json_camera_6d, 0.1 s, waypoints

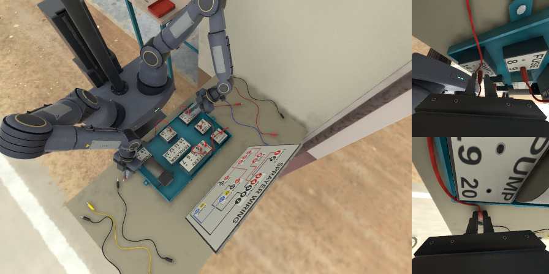R -359 170 912, -29 71 64, 86 49 -15, 10. L -70 -127 1001, -70 44 56, 29 89 -34, 17. Base. Camera 946, 5 -38 -93
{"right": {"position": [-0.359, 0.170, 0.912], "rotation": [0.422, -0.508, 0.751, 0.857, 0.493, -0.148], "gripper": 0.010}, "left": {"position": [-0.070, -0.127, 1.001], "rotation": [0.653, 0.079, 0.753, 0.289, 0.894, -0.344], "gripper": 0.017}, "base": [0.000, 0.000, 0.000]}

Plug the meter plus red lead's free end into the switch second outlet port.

{"right": {"position": [-0.337, 0.127, 0.870], "rotation": [0.510, -0.597, 0.619, 0.829, 0.533, -0.169], "gripper": 0.000}, "left": {"position": [-0.048, -0.152, 0.956], "rotation": [0.727, 0.029, 0.686, 0.291, 0.892, -0.345], "gripper": 0.017}, "base": [0.001, 0.000, 0.000]}
